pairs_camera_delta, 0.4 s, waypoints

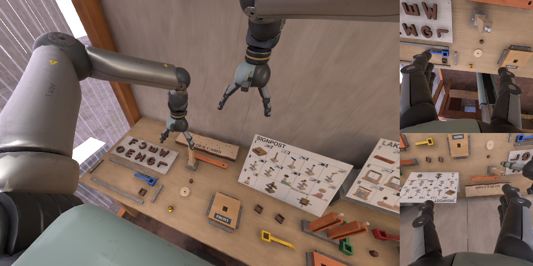R 145 -86 495, 0 69 72, -93 -27 26, 126, tips 0 -75 145, 23 74 147, 0 74 147, -23 74 147. L -104 43 711, -9 77 63, 93 29 -22, 126, tips 0 74 145, 23 -72 147, 0 -72 147, -23 -72 147. Base. Camera 834, 0 -69 -73

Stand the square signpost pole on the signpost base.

R: position x=+1 y=-1 z=+2 | L: position x=+47 y=-35 z=+29 rotation rx=+0.3 ry=+0.0 rz=+0.0 grip=-27 thumb thumb_x=+0 thumb_y=-15 thumb_z=+0 index index_x=+0 index_y=+17 index_z=+0 middle middle_x=+0 middle_y=+17 middle_z=+0 ring ring_x=+0 ring_y=+17 ring_z=+0 | base forward=+0 left=+0 turn_left=+0.0
